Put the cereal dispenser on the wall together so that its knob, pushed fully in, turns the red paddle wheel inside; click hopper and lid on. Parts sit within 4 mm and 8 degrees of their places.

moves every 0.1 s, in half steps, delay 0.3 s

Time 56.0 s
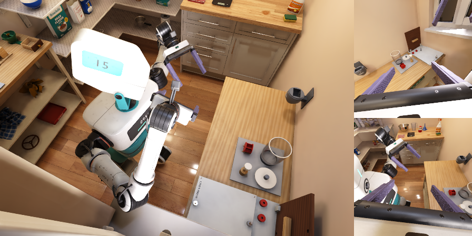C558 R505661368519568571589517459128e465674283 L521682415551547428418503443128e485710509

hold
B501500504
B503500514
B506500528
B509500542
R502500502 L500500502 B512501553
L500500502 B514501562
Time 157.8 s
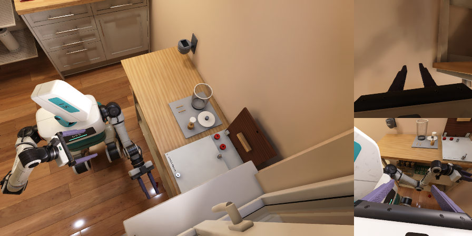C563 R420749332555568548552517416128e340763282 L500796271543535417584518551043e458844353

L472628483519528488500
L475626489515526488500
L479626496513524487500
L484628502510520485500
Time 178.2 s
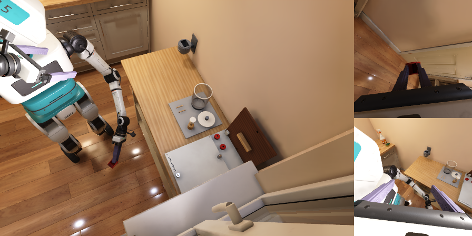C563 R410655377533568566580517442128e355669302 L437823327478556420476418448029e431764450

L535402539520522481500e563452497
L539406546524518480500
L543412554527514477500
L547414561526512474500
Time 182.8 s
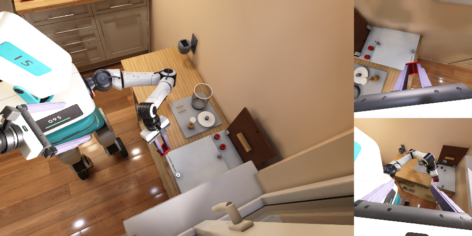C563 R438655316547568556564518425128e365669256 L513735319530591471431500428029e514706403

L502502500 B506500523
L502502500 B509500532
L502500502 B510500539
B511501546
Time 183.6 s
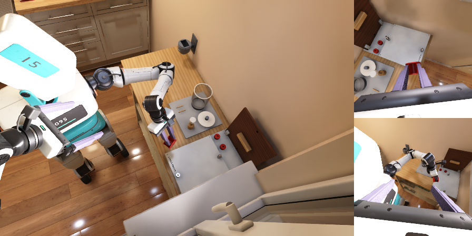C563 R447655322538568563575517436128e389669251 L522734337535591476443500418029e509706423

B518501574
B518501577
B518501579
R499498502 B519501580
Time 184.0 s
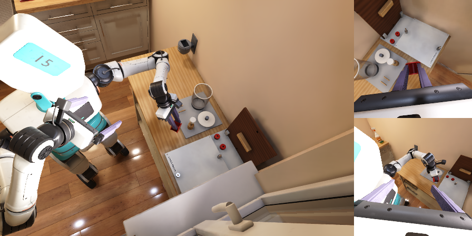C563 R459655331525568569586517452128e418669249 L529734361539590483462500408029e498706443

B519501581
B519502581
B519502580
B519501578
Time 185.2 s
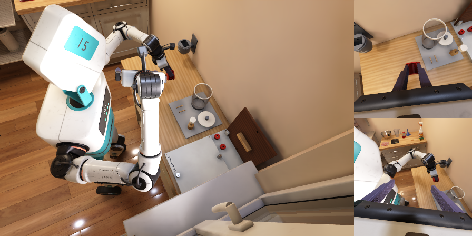C563 R482655375475568569597517519128e501669285 L516735443541590512530500404029e441706485

R499500498 L501498497 B507500528
B505500520
B502500511
R501500497 L499500498
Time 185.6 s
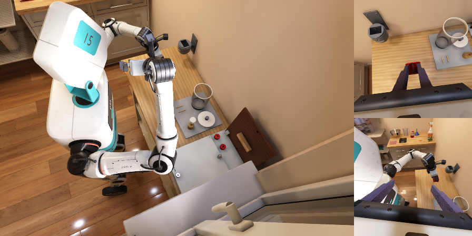C563 R482655384466568565594517531128e512669296 L508734456539590517541500409029e429706488

hold
hold
R500500500 L500500500500502500500
hold
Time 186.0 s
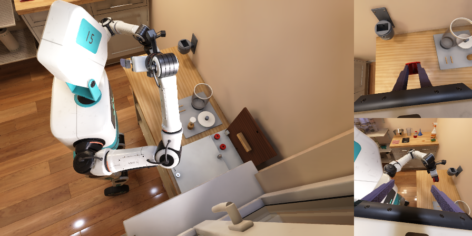C563 R482655386464568564593517533128e514669298 L506735459538591518544500410029e427706489

hold
hold
hold
E488489
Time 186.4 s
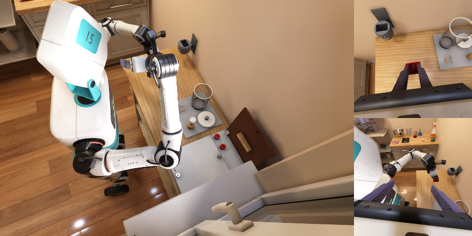C563 R482655386464568564593517533128e513669298 L506735458538591518543500410029e427706489

E462465
E429435
E402410
E391400
E400408
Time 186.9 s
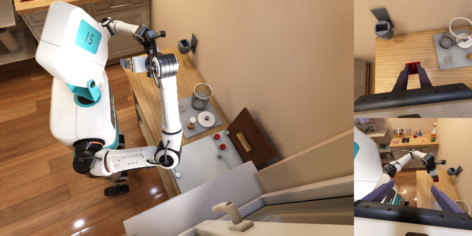C563 R482655386464568564593517533128e513669298 L506735458538591518543500410029e427706489

E427433
hold
hold
hold
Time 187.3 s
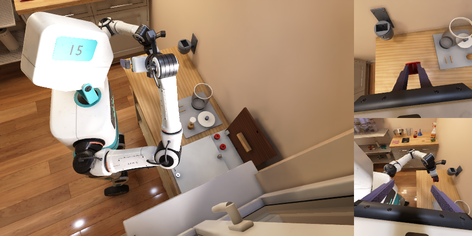C563 R482655386464568564593517533128e513669298 L506735458538591518543500410029e427706489

hold
hold
hold
hold
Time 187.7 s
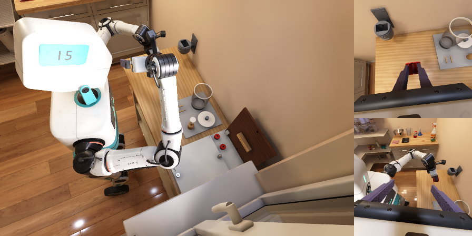C563 R482655386464568564593517533128e513669298 L506735458538591518543500410029e427706489

L509496521
L519492546
L529486573
L535482592503502500500
L535478602
L536476604
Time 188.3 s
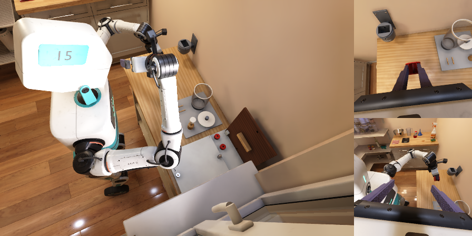C563 R482655386464568564593517533128e513669298 L508734463538591518543500410029e426705489

L537476606504502498500
L541480601506502499500
L545488584
L547496565504502501500
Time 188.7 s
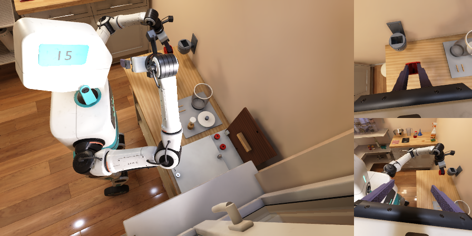C563 R482655386465568564593517533128e513669298 L516729485538591518542500409029e426704489

L539500542
L526502521
L516502509
L509502504
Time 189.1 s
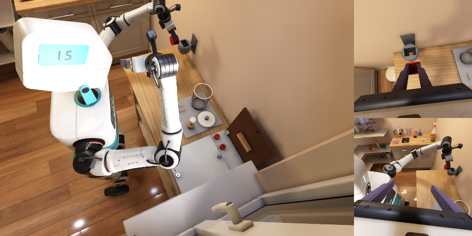C563 R482655386465568564593517533128e513669298 L526727505538591519540502409029e437704487

hold
hold
hold
hold
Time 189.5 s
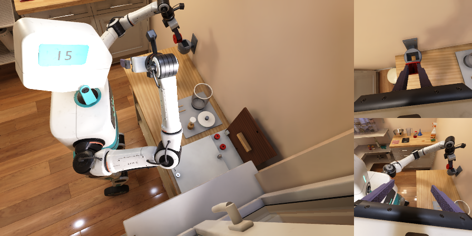C563 R482655386464568564593517533128e513669298 L529727507538590520540503409029e439704486

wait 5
L519500508
L538500520
L550506523501498498500
L551512525
L539520521
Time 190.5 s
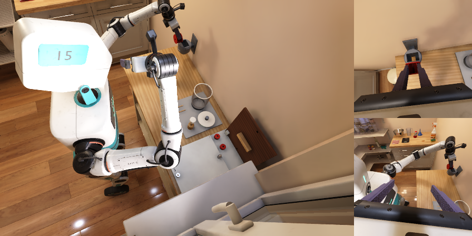C563 R482655386464568564593517533128e513669298 L532727508538590519540503409029e444704485

L527528514
L514528508
L505524503
L500520500
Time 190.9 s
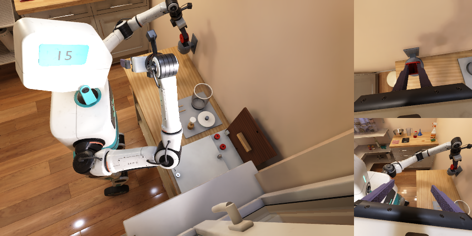C563 R482655386464568564593517533128e513669298 L541730512538590520541503409029e450703482

L498518499
L500512500
hold
hold
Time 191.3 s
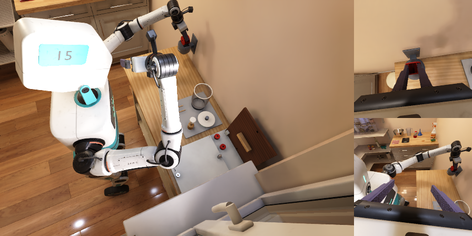C563 R482655386464568564593517533128e513669298 L543735513539590521541503409029e450705481

hold
L500516500
L500534500
L500542500
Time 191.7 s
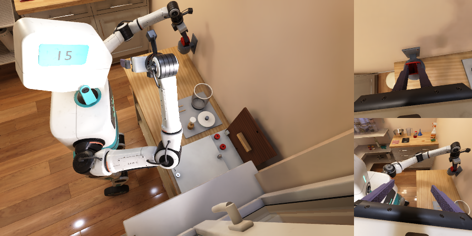C563 R482655386464568564593517533128e513669298 L543737513539590521541503409029e450706482

L500534500
L498520499
hold
hold
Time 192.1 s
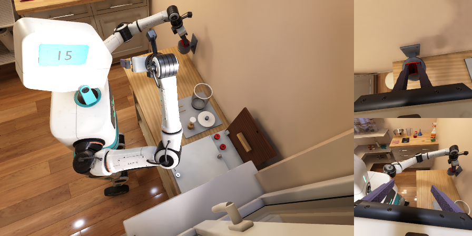C563 R482655386464568564593517533128e513669298 L543744513539590520541503409029e449709482

L500500500500500500510
L500500500500500500508
hold
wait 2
L499500502
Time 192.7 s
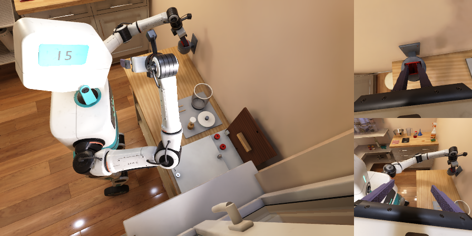C563 R482655386464568564593517533128e513669298 L543746513539590521541503409029e448710482

hold
hold
hold
hold
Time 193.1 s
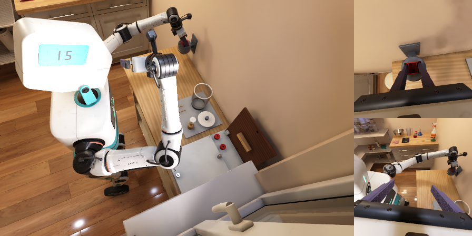C563 R482655386464568564593517533128e513669298 L543746513539590521541503409037e448710482

L497476500
L495450494
L490430476500506497500
L489424453499514494500
L491434420497526490500
L491452385495538487525
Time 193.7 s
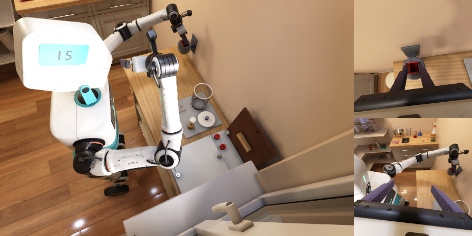C563 R482655386464568564593517533128e513669298 L542738512539590520541503409037e448708482

L491472368494542484500
L489486364493540483500
L489498361493540485500
L491506361493538485500
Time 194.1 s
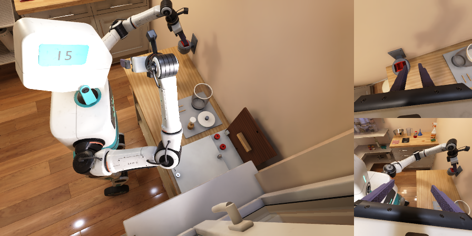C563 R482655386464568564593517533128e513669298 L540725488552585507516498401048e440707485

L497514360493536485500
L499520361495536487500
L501524361495538487500
L506528364493536485500
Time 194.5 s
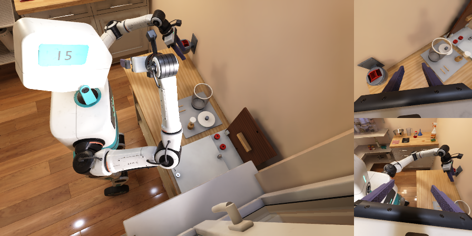C563 R482655386464568564593517533128e513669298 L538725462560579490491495401062e435709487

L512532366493536485500
L514536367495536487500
L517540370495538487500
L519544374494538484500
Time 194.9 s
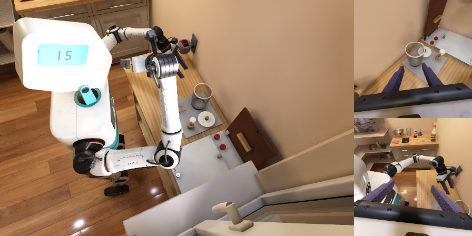C563 R482655386464568564593517533128e513669298 L539730432563572471464494407062e437715485

L521548378494536484500
L521552385494536484500
L524554401497528488500
L525554424497518493500
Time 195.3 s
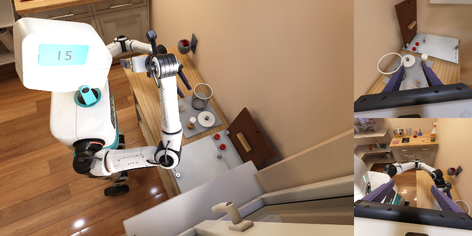C563 R482655386464568564593517533128e513669298 L542740403560563451439497421062e445726478

L519542452498510496500
L513528475500504497500
L508516489
L505510493500500500500
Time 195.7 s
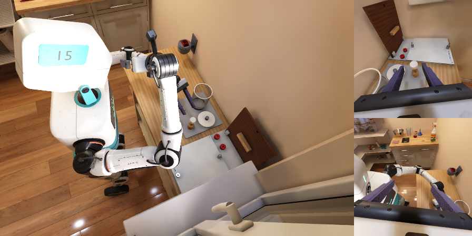C563 R482655386464568564593517533128e513669298 L548752383554558438424500435062e454737466

hold
L500502500
hold
hold
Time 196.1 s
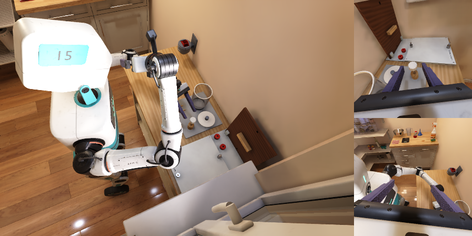C563 R482655386464568564593517533128e513669298 L549755381553557438424500435062e455738465

hold
L510508493500502500500
L520518485
L522526479
L520530480499500502500
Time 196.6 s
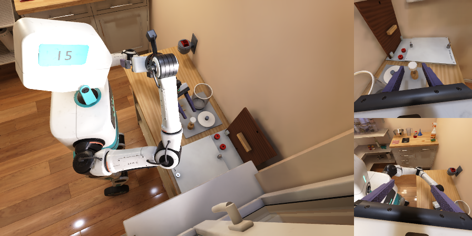C563 R482655386464568564593517533128e513669298 L550755381554557438424501435062e455738465

L514528480
L509520487
L505512493
hold
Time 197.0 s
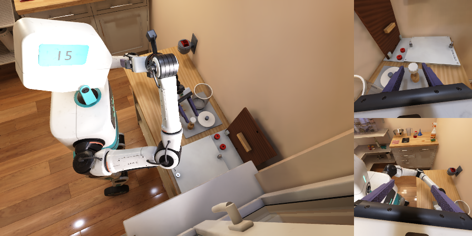C563 R482655386464568564593517533128e513669298 L554761376552557437423499436062e458740461

hold
L500500500501500498460
L500500500500500500460
L500500500500500500460
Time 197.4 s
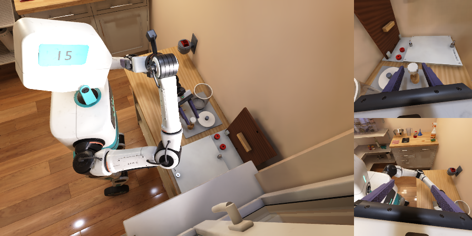C563 R482655386464568564593517533128e513669298 L555763375552557437423499436062e459741459

hold
L500500500500500500460
L500500500500500500463
hold
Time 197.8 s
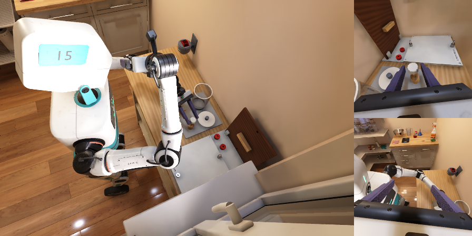C563 R482655386464568564593517533128e513669298 L555763375553557437423500436043e459741459

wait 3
L500474500
L500450500
L500436500
L497432505503504500500
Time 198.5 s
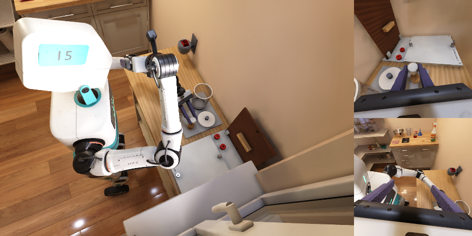C563 R482655386464568564593517533128e513669298 L555761375553557437423500436035e459741459

L478432524514514498500
L457440543527524497500
L444462561538534498500
L436482572544540497500
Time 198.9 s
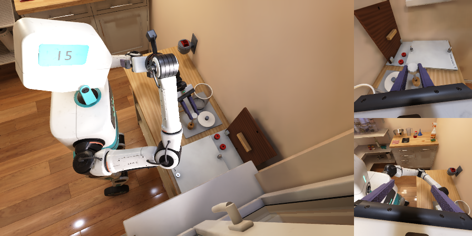C563 R482655386464568564593517533128e513669298 L554748376551559437422502438035e463736460

L432496581547542497500
L428502591548542495500
L425508601550542496500
L424512610548542498500
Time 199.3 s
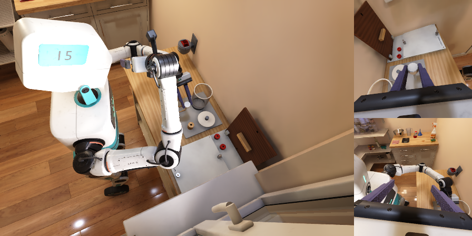C563 R482655386464568564593517533128e513669298 L540741392537577448408522467035e462721470

L426514614548542498500
L428516618547542497500
L430518622547540497500
L433518624547540497500
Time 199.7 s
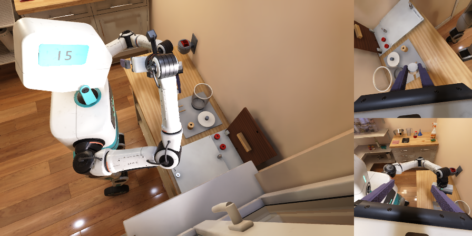C563 R482655386464568564593517533128e514669298 L523743416527591469405530507035e452713479

L439518626548540498500
L444516627548540498500
L450514624548542498500
L460514621548542498500
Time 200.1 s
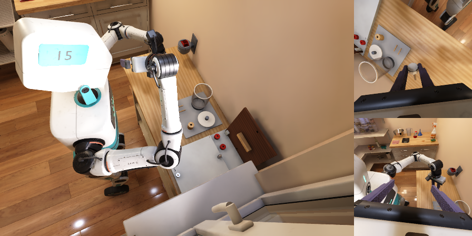C563 R482655386464568564593517533128e514669298 L509746443524597495414524545035e435707487

L472510615548540495500
L481508609548540495500
L493504603547540497500
L506504598544538497500
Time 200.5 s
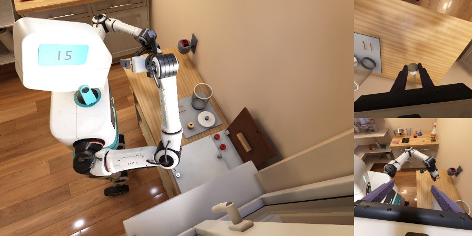C563 R482655386464568564593517533128e514669298 L500749470530593521434504575035e414700490

L523502585535530496500
L533500568525520496500
L535500544514510498500
L533502523
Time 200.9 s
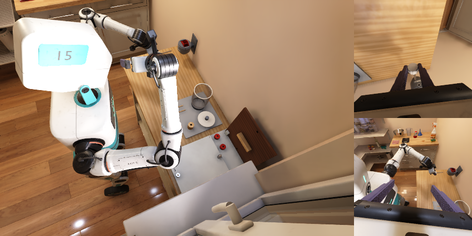C563 R482655386464568564593517533128e513669298 L500750489540583539454481587035e404694489

L526500511
L519498508500500500500
L512498504
hold
